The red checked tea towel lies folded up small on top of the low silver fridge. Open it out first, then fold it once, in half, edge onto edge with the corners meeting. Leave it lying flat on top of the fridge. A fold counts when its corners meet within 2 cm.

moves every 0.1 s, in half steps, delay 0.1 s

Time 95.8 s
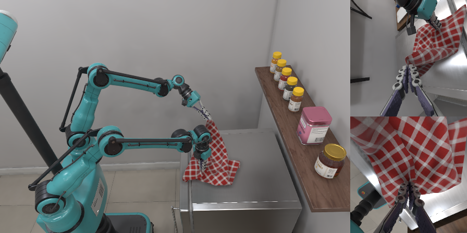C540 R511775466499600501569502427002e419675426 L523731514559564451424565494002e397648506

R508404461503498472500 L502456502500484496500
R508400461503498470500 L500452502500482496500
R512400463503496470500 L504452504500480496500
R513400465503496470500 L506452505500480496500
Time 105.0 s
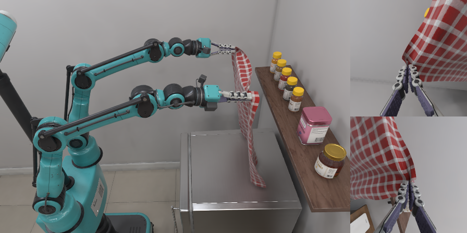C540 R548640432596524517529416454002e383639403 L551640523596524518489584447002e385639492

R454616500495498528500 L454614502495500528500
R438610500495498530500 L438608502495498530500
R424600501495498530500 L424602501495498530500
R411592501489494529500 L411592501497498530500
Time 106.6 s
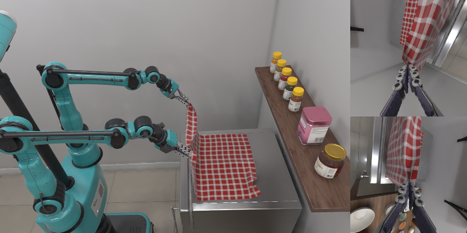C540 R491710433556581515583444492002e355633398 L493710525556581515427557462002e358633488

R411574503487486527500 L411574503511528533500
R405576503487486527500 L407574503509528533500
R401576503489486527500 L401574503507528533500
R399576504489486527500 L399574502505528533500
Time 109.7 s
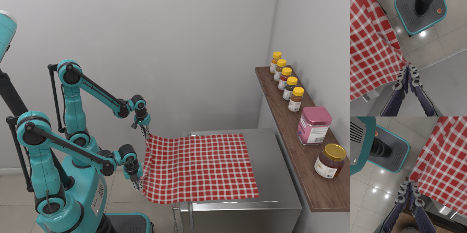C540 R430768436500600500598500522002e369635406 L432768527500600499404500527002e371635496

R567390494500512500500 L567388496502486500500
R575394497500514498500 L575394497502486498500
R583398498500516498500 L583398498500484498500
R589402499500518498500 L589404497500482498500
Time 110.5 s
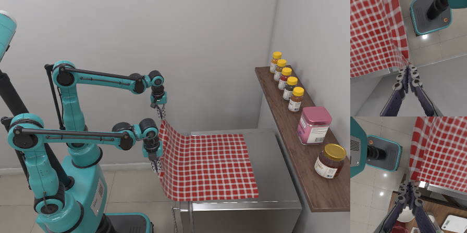C540 R459733436499600500600501501002e365634402 L462733527499600500400499507002e367634492

R609430496500530498500 L609430496500468498500
R613450497500534498500 L613450497500464498500
R617470497500536496500 L617470497500460496500
R613486497501538492500 L611486499501458492500
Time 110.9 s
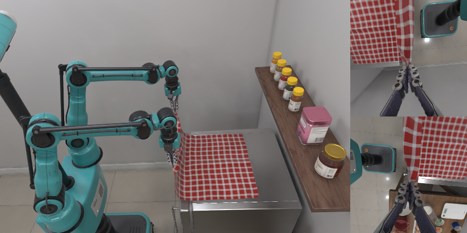C540 R479722436499600500598501482002e377637405 L481722527499600500401499487002e379637495

R605492498503538490500 L605492496501458490500
R599496497503536488500 L599496496501458488500
R599500496504534484500 L601500496501456486500
R605518496502532482500 L605518496502458484500
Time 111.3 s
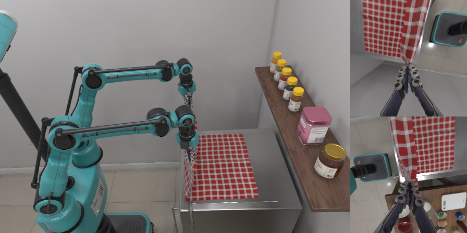C540 R499721436504600501592497460002e391644408 L501721527504600501408504462002e393644498

R609538496500532478500 L609538494502458484500
R605560498496528476500 L607558496502462484500
R599574497495526471500 L601572496499464486500
R591584499493524471500 L595582495498468484500
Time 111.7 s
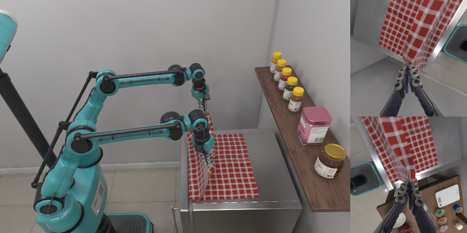C540 R518729435517599499582485444002e403652410 L521729526512599504421512440002e407653499

R587588498495522469500 L589586495498472484500
R587590498495522469500 L589588497498474482500
R589588499497524468500 L589586497496476480500
R591586499499526466500 L589584499494478477500
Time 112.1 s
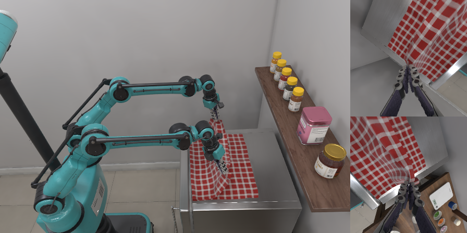C540 R535745435533594492569470434002e411660413 L538745526521598505434518427002e419665500

R589584499501524464500 L586580500491480473500
R583580498503524464500 L582576500489484471500
R576576499503522464500 L574572501489486469500
R566570500505520466500 L566568502489488469500
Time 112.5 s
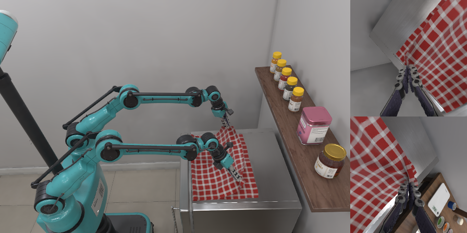C540 R551761435550585486550458424002e420672417 L554760526536593503447523418002e427678502

R558562500505518470500 L556560503491492471500
R536540499504512478500 L536538503494496481500
R516518500 L514514501497498490500
hold
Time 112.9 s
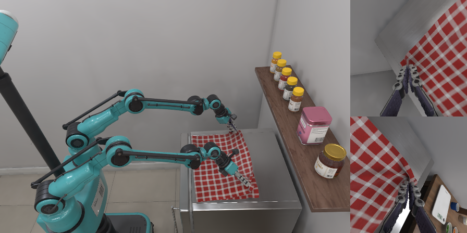C540 R561771436562577483535453419002e426683419 L563771527549587500454525415002e431686504

hold
hold
hold
hold
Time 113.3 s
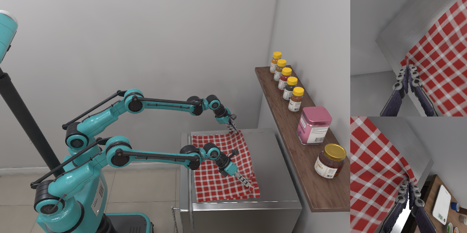C540 R561771436563576483534453419002e426683419 L563770527550587500455526414002e431686504

hold
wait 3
R502502498505496486500 L502502498
R506508497511492473500 L506506499
R509512495515490465500 L508508497500498500500
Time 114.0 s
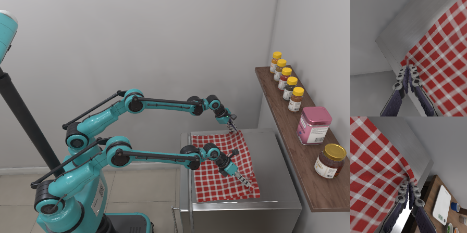C540 R561772436564575484534453419002e426683419 L563771527550587500455526415002e431686504

R508512497518490464500 L508508497
R508510497518490464500 L508510497
R508512497516490463500 L508512499
R507520495510492475500 L508520501
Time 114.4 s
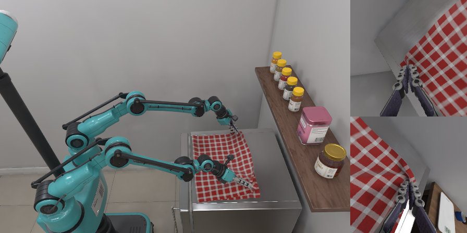C540 R563774436580560495529454416002e426682417 L565773527550587500455526414002e433690504

R505528494 L506530503
R500530496 L502532502504504500500
R498524498502500502500 L496528500506508501518
R496514498505494511500 L496512500510516499500
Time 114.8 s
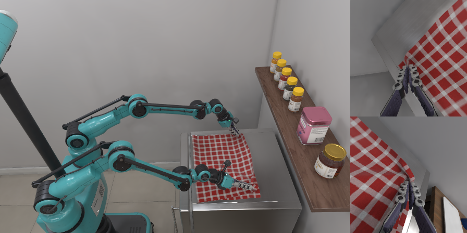C540 R564779435586551501527455415002e429687416 L567779527550587500455526415002e434695505

R496506496508486519500 L496496502512522499538
R498500496512480525500 L498486502516526500500
R500498496514478525500 L498484502514526499515
R502496496516478526500 L498488500510518499500
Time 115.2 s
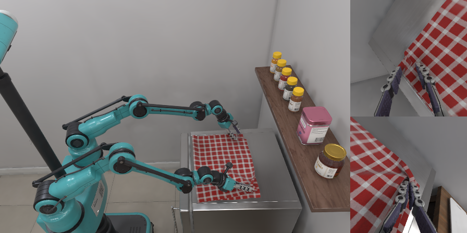C540 R564782435581559508536462415002e429687413 L566780528550587500445532423040e434695505

R502496496516478526500 L500492500504508500495
R501496494518476524500 L509494509502502500500
R501496494518476522500 L518498518500500498486
R503498492518476522500 L524498526501500492500
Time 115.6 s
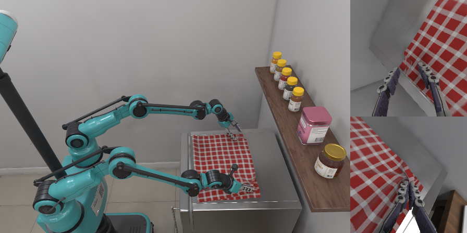C540 R565782434568569524553477418002e431688407 L567779528550587500439535429048e434696505

R503498494518476522500 L524498526499500486494
R503498494518476522500 L523498528500500480500
R503498492518478518510 L522500526500500478500
R503500490513484511500 L514502519502500482500
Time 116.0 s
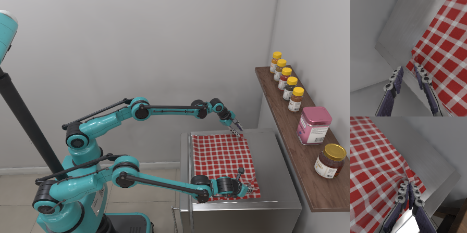C540 R565782434553574541567494426002e434695402 L572779533555583500442539429032e435701507

R507500489508492505525 L507504511501500490500
R509500487 L502502502
R511500485500500500516
R514502483
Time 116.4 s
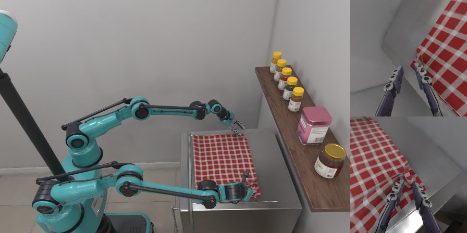C540 R567782432546574549572502431027e436703399 L574780536562579500445544429032e435702509

R513502485
R509502489 L500500500500500498500
R505502492
hold
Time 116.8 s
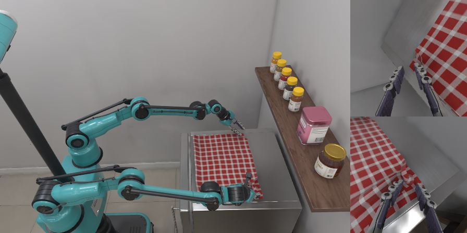C540 R569783430545574549572502431042e437708398 L574781536562578500445544429032e435702509

hold
hold
hold
R500502496 L500498500
hold
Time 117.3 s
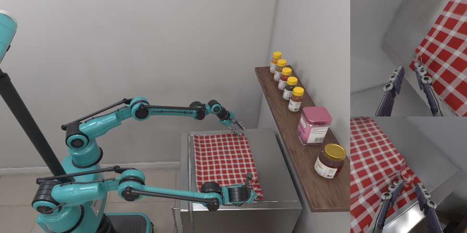C540 R569783430546574549572502431042e437709397 L574781536563578500445544429032e435702509

hold
R500502496500500500503
R500494496 L502496502502500496500
R500482496 L505490507
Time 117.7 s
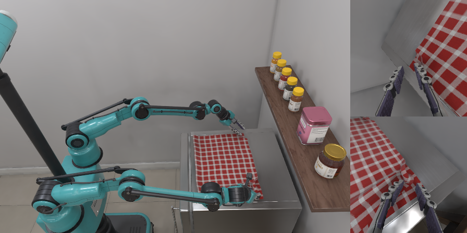C540 R570783429545574550572502431042e437709397 L574780536563578500445544429032e435702509

R496466502 L505480507501500494500
R489450507498502500504 L498464504500500496518
R473428513496502500500 L481436490
R454410516494502499500 L462416476
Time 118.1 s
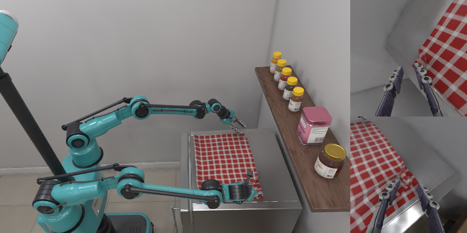C540 R569777430545574549572502430050e436705397 L575777538565576500447546429033e435701509

R430406513486504499500 L439410466500500504500
R415412510476506500500 L421418466499500508500
R407430511466508501500 L407432469501500512500
R407446511462510500500 L398444474501500514500
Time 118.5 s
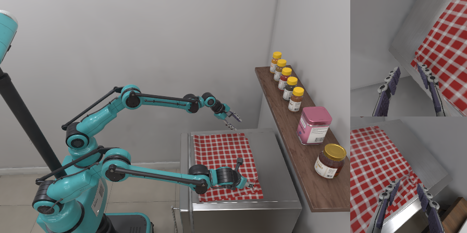C540 R557761432547579540570494429050e428680401 L564762532563578500446544429050e428681507

R408462511460510500500 L392458477500500516500
R411472507458512500500 L387466479500500516500
R413480508458512500500 L383476483500500518500
R419486508460510500500 L387484485500500518500
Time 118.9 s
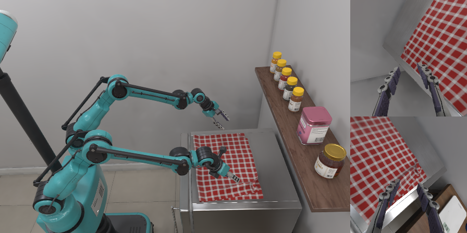C540 R541755434549585516565476428050e414662407 L545755528556583501442540429050e416663503

R443492505472508501500 L421490490499500514500
hold
hold
hold
